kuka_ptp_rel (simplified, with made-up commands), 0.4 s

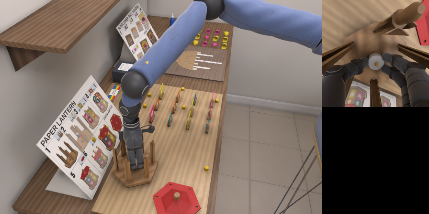R joints 101 9 -117 83 -62 17 47, 820 87 861, -4 8 -100, -47 88 9, 28, tips 0 -26 176, 15 24 177, -15 24 177. Torso joints 685. Base. Camera 551 764 1742, 18 -75 -64, -97 -25 1

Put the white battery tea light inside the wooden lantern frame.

PTP_REL {A1 -0.28, A2 -0.02, A3 -0.06, A4 -0.10, A5 0.12, A6 -0.22, A7 -0.07}
GRIP(13.0)
